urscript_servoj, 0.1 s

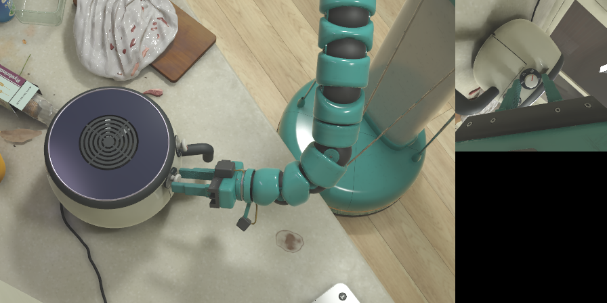R joints -23 29 -16 -10 -77 -28 -12, 760 68 149, 74 -63 -24, 62 50 60, 44. Torso joints 829. Camera 943 418 1422, -22 -26 -94, -85 53 5
servoj([-0.3941, 0.5129, -0.2781, -0.1658, -1.3410, -0.4971, -0.2049])
rq_move(154)
set_torso([0.829])

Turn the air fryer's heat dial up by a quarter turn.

servoj([-0.3922, 0.5119, -0.2742, -0.1652, -1.3486, -0.4949, -0.2064])
